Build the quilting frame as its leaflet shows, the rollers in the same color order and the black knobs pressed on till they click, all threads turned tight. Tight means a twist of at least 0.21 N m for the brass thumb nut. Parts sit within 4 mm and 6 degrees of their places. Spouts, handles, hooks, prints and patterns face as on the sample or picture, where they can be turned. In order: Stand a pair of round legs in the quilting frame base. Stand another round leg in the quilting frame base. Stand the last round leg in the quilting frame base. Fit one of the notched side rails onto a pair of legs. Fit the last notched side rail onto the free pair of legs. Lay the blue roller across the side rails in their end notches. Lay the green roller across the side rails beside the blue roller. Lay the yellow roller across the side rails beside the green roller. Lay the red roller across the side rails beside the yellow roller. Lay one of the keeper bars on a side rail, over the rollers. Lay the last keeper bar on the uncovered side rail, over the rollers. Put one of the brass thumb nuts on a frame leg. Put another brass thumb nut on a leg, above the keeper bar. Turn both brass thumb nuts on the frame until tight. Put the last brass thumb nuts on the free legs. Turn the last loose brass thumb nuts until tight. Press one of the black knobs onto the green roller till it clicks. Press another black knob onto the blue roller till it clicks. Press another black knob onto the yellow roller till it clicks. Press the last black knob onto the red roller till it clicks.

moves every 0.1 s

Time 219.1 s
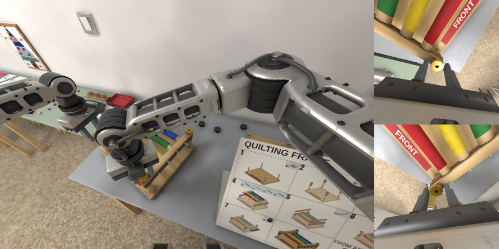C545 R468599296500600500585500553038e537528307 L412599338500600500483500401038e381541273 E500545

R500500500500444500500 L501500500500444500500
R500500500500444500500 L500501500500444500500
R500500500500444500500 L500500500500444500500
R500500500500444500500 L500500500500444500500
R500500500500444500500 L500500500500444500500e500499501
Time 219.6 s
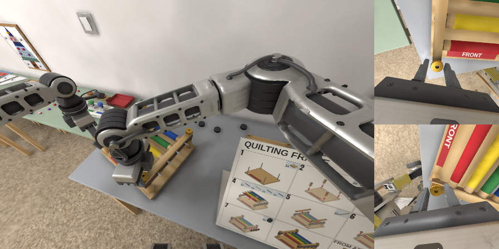C545 R468599296500600500497500600038e538528307 L412600338500600500576500436038e382542273 E500545

R500500500500443500500 L500500500500444500500
R500500500500443500500 L500499500500443500500
R500500500500444500500 L500500500500444500500
R500500500500444499500 L500500500500444500500
R500500500500444499500 L500500500500444500500e500499500
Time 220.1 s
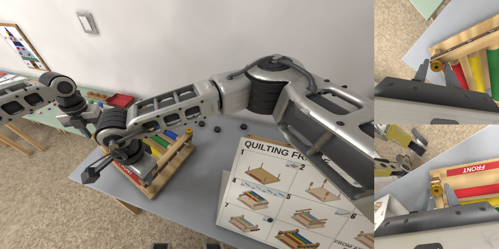C545 R468599296500600500412500547038e538528307 L412599338500600500594500534038e382542273 E500545

R499500500500444500500 L500500500500444500500
R500500500499444500500 L500500500500444500500
R500500500499444500500 L500501499500444500500
R500500500500444500500 L500500500500444500500
R500500500500443500500 L500500500500444500500
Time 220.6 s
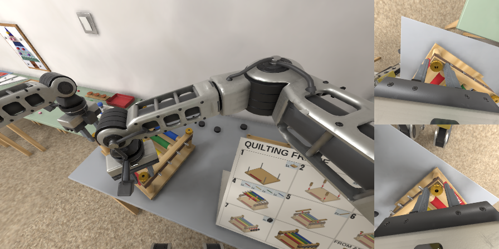C545 R468599296500600500415500447038e538529307 L412599338500600500518501598038e382543273 E500545

R500500500500443500500 L500500500500444500500e500500500
R500500500500444500500 L500500500500444500500
R500500500500444500500 L500500500500444500500
R500500500500448500500 L500500500500447500500
R500500500500467500500 L500500500500467500500
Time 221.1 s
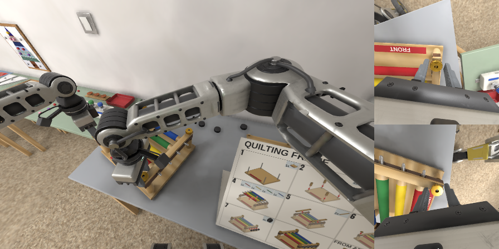C545 R468599296500600500497500400038e538529307 L412599338500600499428500569038e382544273 E500545

R500500500500488500500 L500500500500488500500
R500500500500498500500
hold
R500500500500504500462 L500500500500504500462
R500500500500524500500 L500500500500523500500e499496500
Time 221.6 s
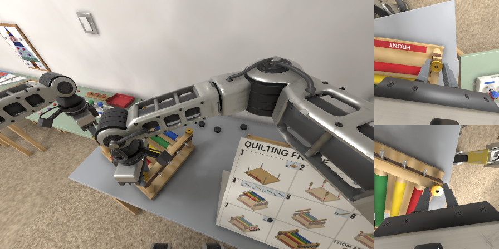C545 R468599296500600500496500400029e538529307 L412599338500600499429501571029e382545273 E500545

R500500500500544500500 L500500500500544500500
R500500501500554500500 L499500501500554500500
R500500501500556500500 L499500501501556500500
R500500501500557500500 L499500501501557500500
R500500501500557500500 L499500501500556500500
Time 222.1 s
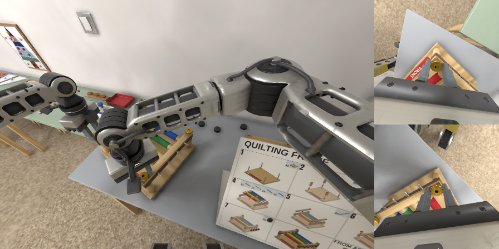C545 R468599296500600500413500450029e538529307 L412599338500600499522501598029e382544273 E500545

R500500501500556500500 L499500501500556500500e499495500
R500500501500556500500 L499500501500556500500
R500500501500556500500 L499500501500556500500
R500500501500556500500e500497500 L499500501500556500500
R500500501500557500500 L499500501500556499500
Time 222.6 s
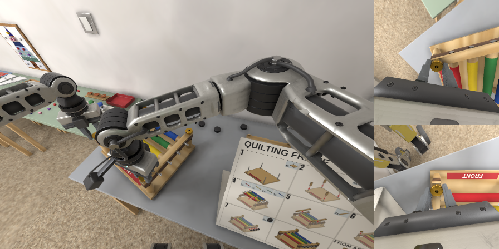C545 R468599296500600500413500550029e538529307 L412600338500600499595500531029e382542273 E500545

R500500501500557500500 L499500501500556499500
R500500501500556500500 L499500501500556500500
R500500501500556500500 L499500501501556500500
R500500501500556500500 L500500501500556499500
R500500501500556500500 L500500501500556499500e499495500
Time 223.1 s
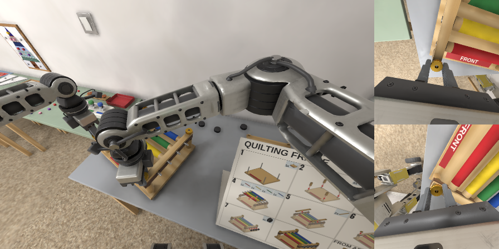C545 R468599296500600500500500600029e538529307 L412600338500600499574500433029e382542273 E500545

R500500501500557500500 L500500501500556499500
R500500501500557500500e500497500 L500500501500557499500
R500500501500556500500 L500500501500557499500
R500500501500556500500 L500500501500556500500
R500500501500556500500 L500500501500556500500
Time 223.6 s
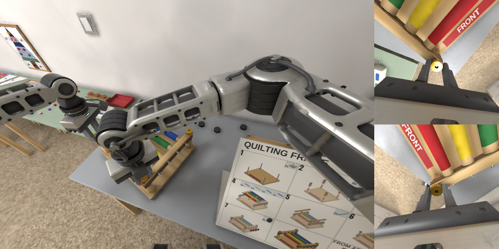C545 R468600296500600500587500550029e537529307 L412600338500600500479500402029e381541273 E500545

R500500501500557500500 L500500501500556500500
R500500501500557500500 L500500501500556500500
R500500501500556500500e500497500 L500500501500556500500
R500500501500556500500 L500500501500556500500
R500500501500556500500 L500500501500556500500
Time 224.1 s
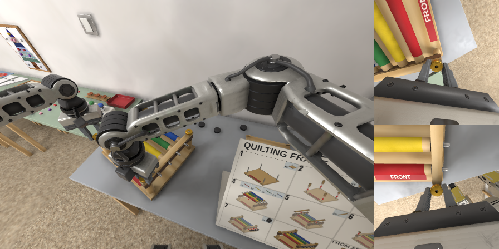C545 R468601296500600500587500450029e537528307 L412601338500600500405500469029e382541273 E500545

R500500501500557500500 L500500501500556500500
R500500501500553500500 L499500501500553500500
R500500501500533500500 L499500501500533500500
R500500501500512500500 L499500501500512500500
hold
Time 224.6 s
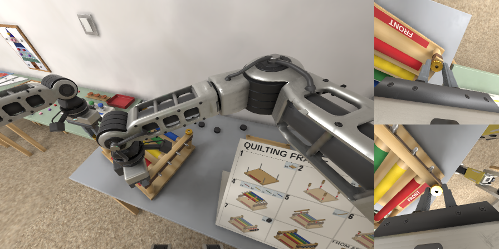C545 R468601296500600500542500409029e537528307 L412601338500600500404500529029e381541273 E500545

hold
L500500500500500500500
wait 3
R500500501500476500510 L500500500500476500510
R500500501500453500509 L499500501500453500509
R500500500500444500500 L500500500500444500500
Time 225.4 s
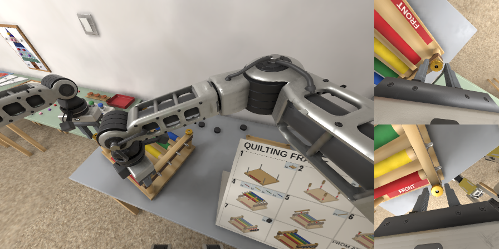C545 R468601296500600500577500436038e537528307 L412601338500600500401500486038e382542273 E500545

R500500500500444500500 L500499500500444500500
R500500499500444500500 L500500500500444500500
R500500500500444500500 L500500500500444500500e500500500
R500500500500443500500 L500500500500444500500
R500500500500444500500 L500500500500444500500
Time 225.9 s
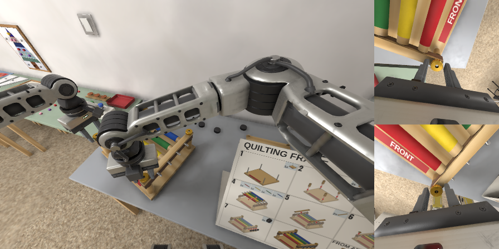C545 R468601296500600500594500534038e537529307 L412601338500600500463500407038e382543273 E500545

R500500500500444500500 L500500500500444500500
R500500500500444500500 L500500500500444500500e500498501
R500500500500444500500 L500500500500444500500
R500500500500443500500 L500500500500443500500
R500500500500443500500 L500500500500443500500
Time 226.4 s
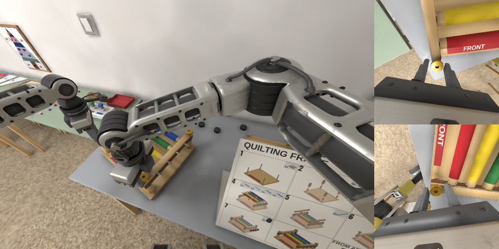C545 R468601296500600500517500599038e538529307 L412601338500600500562500422038e382543273 E500545

R500500500500444500500 L500500500500444500500
R500500500500444500500 L500500500500444500500
R500500500500444499500 L500500500500444500500
R500500500500444499500 L500500500500444500500
R500500500500444500500 L500500500500444500500e500500500
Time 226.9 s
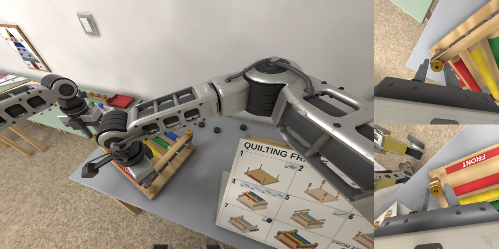C545 R468601296500600500423500564038e537529307 L412601338500600500599500514038e382545272 E500545

R500500500499444500500 L500500500500444500500
R500500500499444500500 L500500500500444500500
R500500499500443500500 L500500500500444500500
R500500500500443500500 L500500500500444500500
R500500500500444500500 L501500500500444500500e500500500
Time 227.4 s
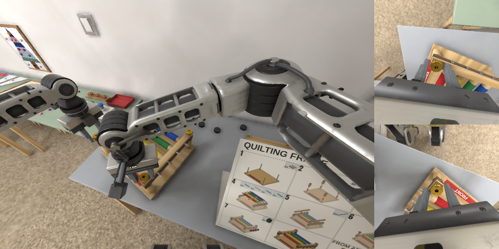C545 R468601296500600500406500465038e538530307 L412601338500600500537500593038e382546272 E500545

R500500500500444500500 L500500500500444500500
R500500500500444500500 L500500500500444500500
R500500500500444500500 L500500500500444500500
R500500500500444500500 L500500500500444500500
R500500500500447500500 L500500500500448500500
